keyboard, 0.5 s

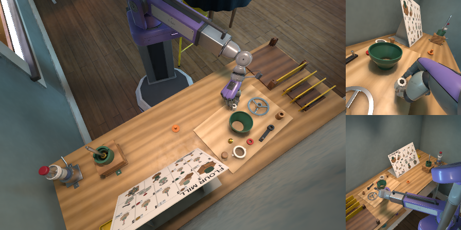R 249 809 414, 26 91 -31, -77 0 -64, 4, tips 15 30 122, 15 66 123, 6 33 77, -8 29 70, -16 30 60. Base. Camera 843, -7 91 42, 100 8 0

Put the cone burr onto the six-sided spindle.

> a37 r61 s17 x4 thumb 1 3 -1 index 0 -2 -1 middle 0 0 -4 ring 0 0 -2 little 0 1 -1
